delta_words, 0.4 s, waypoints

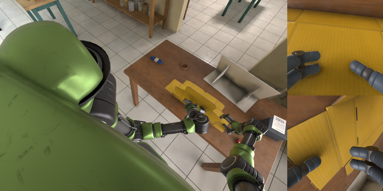R 584 874 268, -27 72 63, -41 -68 60, 45, tips 0 -31 129, 12 31 131, -12 31 131. L 346 734 332, 52 67 53, -72 0 70, 47, tips 0 33 129, 12 -31 131, -12 -31 130. Base. Camera 1680, 0 87 48, 100 0 0

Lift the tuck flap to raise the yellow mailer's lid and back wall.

R left 4 down 9 away 1 tipaway 1 tipleft 1 open 14t500484504i500500500m500500500 L right 72 down 67 away 74 tipnear 12 ccw 5 tipleft 11t500500500i500500500m500499501 B500500500
